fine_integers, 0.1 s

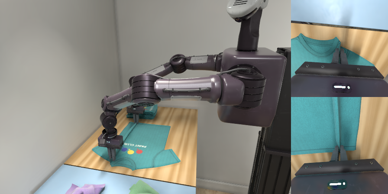R 636 -211 19, 0 0 -100, 100 9 0, 5. L 602 175 18, 0 0 -100, 100 9 0, 4. Base. Camera 165 847 610, 33 -88 -34, -94 -34 -3
63622,-21129,1897,-21226,-23137,71,498,60175,17538,1778,-21188,-23191,70,390,0,0,0

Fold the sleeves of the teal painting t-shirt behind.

63646,-21185,3290,-21264,-23184,-3,0,60246,17536,3176,-21213,-23164,52,0,-3,0,2
